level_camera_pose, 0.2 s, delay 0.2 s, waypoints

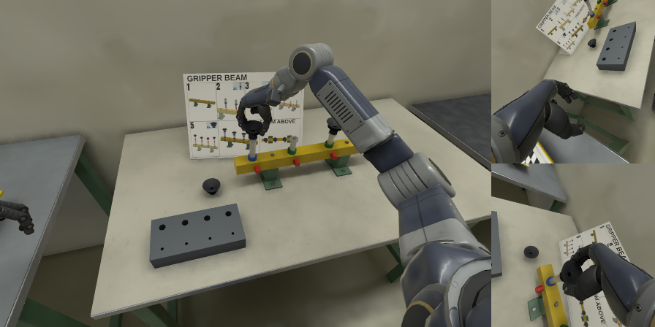R 22 390 528, -2 100 4, -85 -4 52, 35, tips 15 20 124, 24 71 125, 6 69 125, -10 43 56, -22 41 51. L -458 424 212, 0 100 0, -45 0 -89, 52, tips 15 -13 124, 24 -81 125, 6 -80 125, -10 -40 66, -21 -39 60. Base. Head -13 45. Camera 616, 0 71 71, 100 0 0
R506598382498600504415496552035t500500500i500500500m500500500r500500500l500500500 L385606303500600500455500411052t500500500i500500500m500500500r500500500l500500500 B500500500 E500500

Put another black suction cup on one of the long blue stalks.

R506598382498600504415496552037t500498500i500502501m500501500r500499500 L386606303500600500454500411053i500499500l500499499 E505500
